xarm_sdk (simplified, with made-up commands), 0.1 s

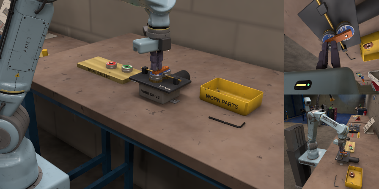R 472 -188 109, 1 -1 -100, 96 -27 1, 8. Camera -308 -804 478, 68 59 -43, 66 -75 2
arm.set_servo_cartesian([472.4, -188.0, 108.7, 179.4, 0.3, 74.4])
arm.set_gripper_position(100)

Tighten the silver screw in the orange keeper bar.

arm.set_servo_cartesian([471.3, -191.0, 107.7, 179.6, 0.1, 48.8])
arm.set_gripper_position(1)
